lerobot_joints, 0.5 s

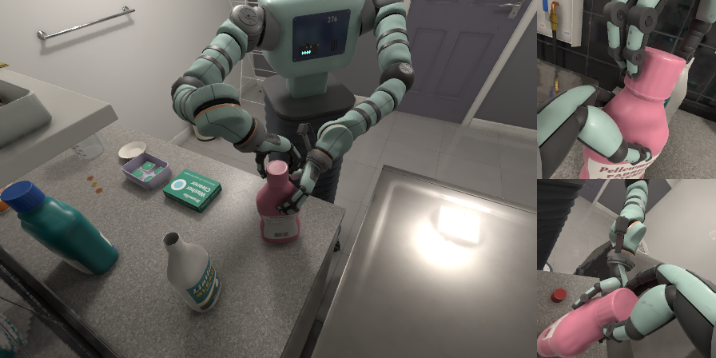R joints 56 53 -25 72 142 -121 -24, 508 -279 261, 0 1 -100, -4 100 1, 45, tips 13 9 105, 17 67 105, 4 67 106. L joints 71 -1 -71 54 41 -22 109, 508 -279 175, -12 -86 -50, -99 14 0, 56, tips 12 -6 105, 16 -74 105, 3 -77 105. Torso joints 396. Camera 892 -381 644, -68 14 -72, 26 96 -6
{"right_j1.pos": 55.8, "right_j2.pos": 52.6, "right_j3.pos": -25.3, "right_j4.pos": 72.3, "right_j5.pos": 142.1, "right_j6.pos": -121.1, "right_j7.pos": -23.8, "right_grip.pos": 56, "right_thumb_x.pos": 13.3, "right_thumb_y.pos": 9.3, "right_thumb_z.pos": 104.7, "right_index_x.pos": 17.5, "right_index_y.pos": 66.8, "right_index_z.pos": 105.4, "right_middle_x.pos": 3.7, "right_middle_y.pos": 66.9, "right_middle_z.pos": 105.6, "left_j1.pos": 71.0, "left_j2.pos": -1.5, "left_j3.pos": -70.6, "left_j4.pos": 53.7, "left_j5.pos": 41.4, "left_j6.pos": -21.5, "left_j7.pos": 108.9, "left_grip.pos": 70, "left_thumb_x.pos": 12.2, "left_thumb_y.pos": -6.4, "left_thumb_z.pos": 104.7, "left_index_x.pos": 16.5, "left_index_y.pos": -74.4, "left_index_z.pos": 105.3, "left_middle_x.pos": 2.5, "left_middle_y.pos": -76.6, "left_middle_z.pos": 105.3, "t1.pos": 396.2}

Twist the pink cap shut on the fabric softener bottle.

{"right_j1.pos": 50.5, "right_j2.pos": 54.1, "right_j3.pos": -20.7, "right_j4.pos": 80.8, "right_j5.pos": 131.3, "right_j6.pos": -111.3, "right_j7.pos": -13.6, "right_grip.pos": 34, "right_thumb_x.pos": 15.6, "right_thumb_y.pos": 43.8, "right_thumb_z.pos": 95.2, "right_index_x.pos": 16.8, "right_index_y.pos": 43.5, "right_index_z.pos": 99.4, "right_middle_x.pos": 3.5, "right_middle_y.pos": 53.7, "right_middle_z.pos": 101.8, "left_j1.pos": 70.9, "left_j2.pos": -1.3, "left_j3.pos": -70.3, "left_j4.pos": 54.2, "left_j5.pos": 41.1, "left_j6.pos": -21.9, "left_j7.pos": 109.1, "left_grip.pos": 52, "left_thumb_x.pos": 15.3, "left_thumb_y.pos": -40.4, "left_thumb_z.pos": 97.7, "left_index_x.pos": 17.4, "left_index_y.pos": -52.4, "left_index_z.pos": 103.3, "left_middle_x.pos": 3.7, "left_middle_y.pos": -63.9, "left_middle_z.pos": 104.0, "t1.pos": 396.2}
